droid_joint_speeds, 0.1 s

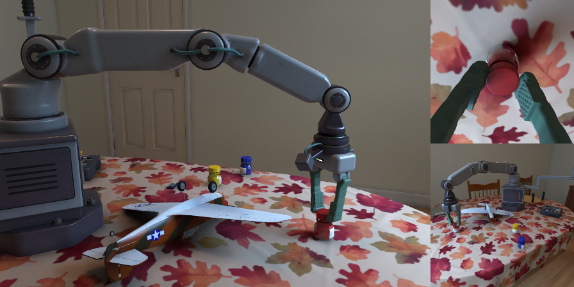R joints 29 83 34 0 63 -30, 503 -284 820, 0 0 -100, -2 100 0, 30. Camera 42 -768 1115, 40 88 -25, 91 -42 0

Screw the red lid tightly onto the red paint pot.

[0.01, 0.09, -0.15, 0.02, 0.07, 2.09, 1.00]
